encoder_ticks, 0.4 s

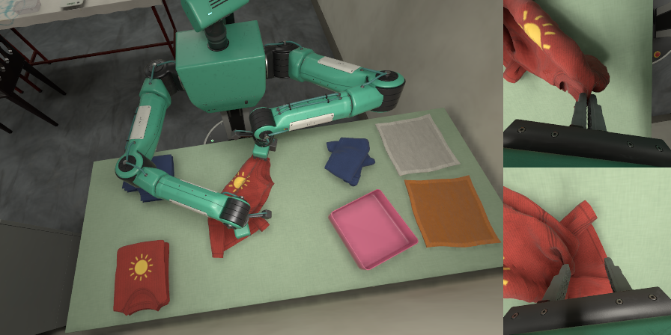R joints 90 13 -86 74 -91 95 -37, 663 -11 109, -1 -1 -100, 99 13 -1, 55. L joints 110 37 -94 123 108 -89 -27, 435 107 188, 0 1 -100, -92 38 0, 4. Torso joints 479. Base. Camera 816 58 947, -41 0 -91, 13 99 -6
3075,2200,1073,2893,1014,3127,1633,55,3302,2465,983,3449,3276,1039,1744,4,479,0,0,2048

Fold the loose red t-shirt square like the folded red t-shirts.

3072,2123,1068,2831,1006,3117,1545,55,3316,2481,972,3525,3282,1068,1886,0,478,0,0,2048
